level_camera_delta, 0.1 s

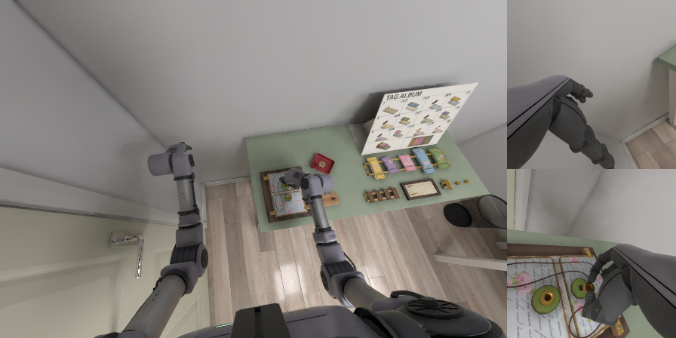R 179 842 243, 0 100 0, -80 0 60, 7, tips 15 30 109, 22 60 110, 5 45 63, -12 43 56, -28 40 51. L -301 710 323, 0 100 0, 15 0 -99, 96, tips 15 12 123, 26 -105 124, 5 -106 125, -16 -106 122, -40 -102 103. Base. Camera 905, 0 93 36, 100 0 0

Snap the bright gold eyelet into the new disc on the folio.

R491509502500500500493t504518492i499483489m500500500r500500500l500499501 L500500500 B500500500
